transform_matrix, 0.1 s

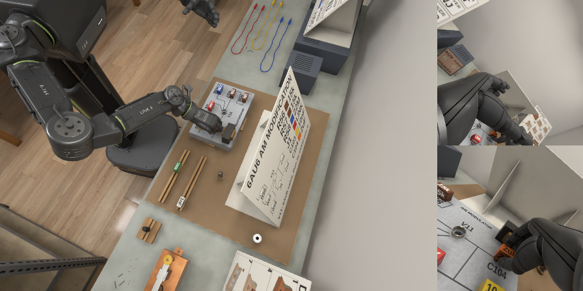R 592 -170 80, 26 8 -96, 95 -18 24, 12, tips 12 24 105, 19 48 105, 5 48 105, -8 36 47, -18 35 43. L 490 84 327, 17 -98 12, -97 -14 18, 81, tips 13 10 103, 18 -89 104, 3 -89 105, -11 -90 102, -24 -88 86. Base. Camera 714 -563 820, -12 40 -91, 97 23 -2
right matrix: 0.158 0.953 0.258 0.592 0.980 -0.184 0.078 -0.170 0.122 0.240 -0.963 0.080; gripper: 0.012; thumb: 0.012 0.024 0.105; index: 0.019 0.048 0.105; middle: 0.005 0.048 0.105; ring: -0.008 0.036 0.047; little: -0.018 0.035 0.043
left matrix: 0.162 -0.972 0.168 0.490 0.148 -0.144 -0.978 0.084 0.976 0.184 0.120 0.327; gripper: 0.081; thumb: 0.013 0.010 0.103; index: 0.018 -0.089 0.104; middle: 0.003 -0.089 0.105; ring: -0.011 -0.090 0.102; little: -0.024 -0.088 0.086
base: 0.000 0.000 0.000

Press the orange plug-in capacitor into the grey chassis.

right matrix: 0.158 0.953 0.257 0.592 0.980 -0.183 0.076 -0.171 0.120 0.240 -0.963 0.076; gripper: 0.000; thumb: 0.014 0.037 0.101; index: 0.018 0.042 0.103; middle: 0.005 0.045 0.103; ring: -0.008 0.035 0.047
left matrix: 0.163 -0.972 0.168 0.491 0.148 -0.144 -0.978 0.084 0.975 0.184 0.121 0.327
